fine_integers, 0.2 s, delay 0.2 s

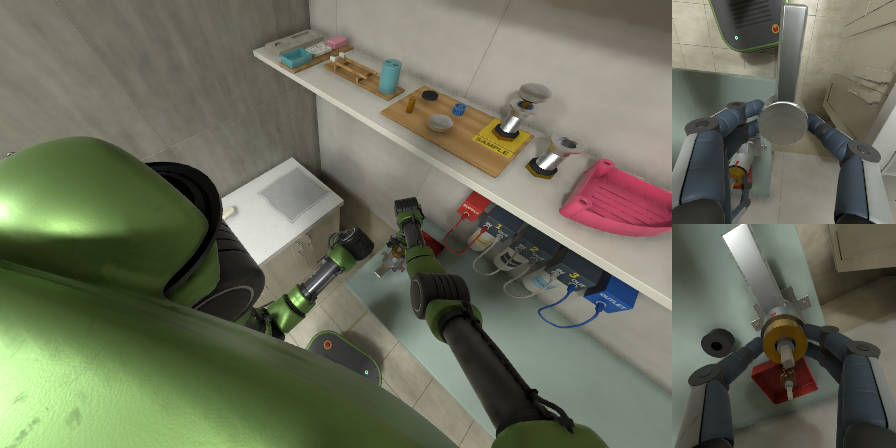R 573 24 122, 4 6 -100, 57 82 7, 39, tips 0 -28 145, 12 27 146, -12 28 146. L 380 194 190, -2 -6 -100, 26 96 -6, 41, tips 0 30 145, 12 -29 146, -12 -27 146. Base. Camera 92 38 976, 45 28 -85, 52 -85 0
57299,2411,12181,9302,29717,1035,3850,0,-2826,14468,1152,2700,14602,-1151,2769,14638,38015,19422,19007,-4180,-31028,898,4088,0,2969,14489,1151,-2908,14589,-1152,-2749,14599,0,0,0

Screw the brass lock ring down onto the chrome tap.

57337,2492,12163,21703,22013,774,2374,0,-687,13789,1151,1019,14167,-1151,1000,14157,38053,19399,19027,-4177,-31016,873,2636,0,377,13594,1151,-624,13811,-1151,-842,14078,9,1,0
